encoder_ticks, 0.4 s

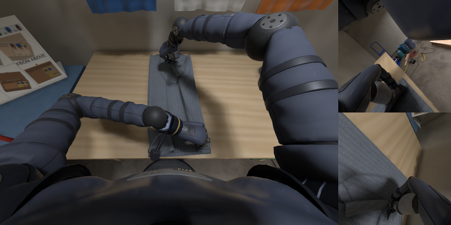R joints 101 4 -122 52 -62 42 134, 709 -7 864, 34 -30 -89, 21 95 -24, 0, tips 14 41 125, 22 51 126, 4 51 126, -12 47 122, -28 49 109. L joints 61 25 -90 133 56 -41 4, 230 -118 839, -3 -36 -93, 22 91 -36, 0, tips 16 -43 122, 16 -57 125, 4 -53 124, -12 -49 122, -28 -51 109. Torso joints 596. Base. Head 0 60. Camera 117 0 1290, 50 0 -87, 0 -100 0
3195,2096,664,2644,1338,2530,3569,0,14,41,125,22,51,126,4,51,126,-12,47,122,-28,49,109,2740,2330,1028,3557,2684,1582,2089,0,16,-43,122,16,-57,125,4,-53,124,-12,-49,122,-28,-51,109,596,0,0,2048,2048,2732

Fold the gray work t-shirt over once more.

3169,2053,642,2610,1317,2517,3582,0,19,76,107,19,31,117,5,41,120,-12,47,122,-28,49,109,2717,2361,1015,3559,2672,1627,2057,0,18,-69,109,19,-38,117,5,-46,121,-12,-49,122,-27,-52,109,596,0,0,2048,2049,2732
